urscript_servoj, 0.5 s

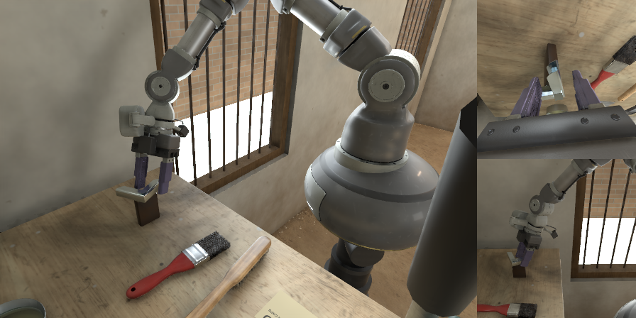R joints 30 51 37 104 -12 26 -65, 551 61 95, 13 38 -92, -94 35 1, 52. Torso joints 226. Camera 370 645 493, -3 -87 -49, -100 2 2
servoj([0.5223, 0.8985, 0.6483, 1.8072, -0.2103, 0.4544, -1.1336])
rq_move(115)
set_torso([0.226])

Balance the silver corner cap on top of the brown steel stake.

servoj([0.5997, 0.7994, 0.7080, 1.8350, -0.1816, 0.5339, -1.1517])
